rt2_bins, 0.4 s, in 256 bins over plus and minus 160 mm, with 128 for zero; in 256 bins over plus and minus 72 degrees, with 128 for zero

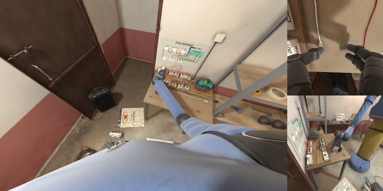R 767 -240 817, 0 0 -100, -90 43 0, 66, tips 0 -45 172, 15 44 174, -15 43 173. Base. Camera 126 -11 1734, 53 -4 -85, -8 -100 0

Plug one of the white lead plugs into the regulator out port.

0 136 123 129 130 127 128 153 128 130 125 128 124 123 128 125 124 128 128 128
